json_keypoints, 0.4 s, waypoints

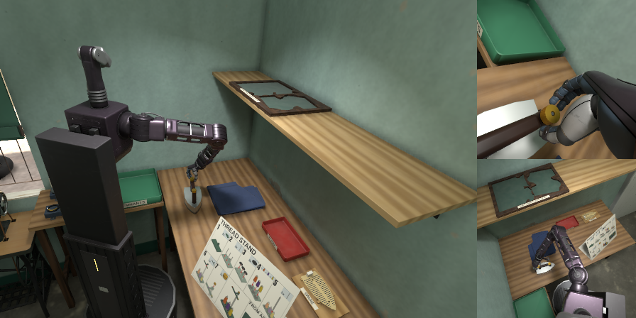R 394 -244 140, 0 -1 -100, 48 88 -1, 31, tips 13 17 105, 20 61 105, 5 61 105, -8 34 55, -18 33 50. Base. Camera -794 -709 1048, 84 15 -51, 22 -97 8
{"arm": {"points": [394.4, -242.9, 259.7, 381.6, -266.1, 139.9, 406.3, -221.0, 139.6], "thumb": [12.7, 17.0, 104.6], "index": [19.8, 61.0, 104.9], "middle": [4.9, 60.9, 104.9], "ring": [-8.1, 34.1, 55.1], "little": [-18.3, 33.2, 50.2]}, "base": [0.0, 0.0, 0.000]}

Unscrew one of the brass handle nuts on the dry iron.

{"arm": {"points": [394.6, -242.6, 260.6, 369.2, -247.2, 140.7, 419.8, -237.4, 140.6], "thumb": [12.8, 17.1, 104.6], "middle": [4.9, 61.0, 104.8], "ring": [-8.1, 34.2, 54.7], "little": [-18.2, 33.2, 50.4]}, "base": [0.0, 0.1, 0.000]}
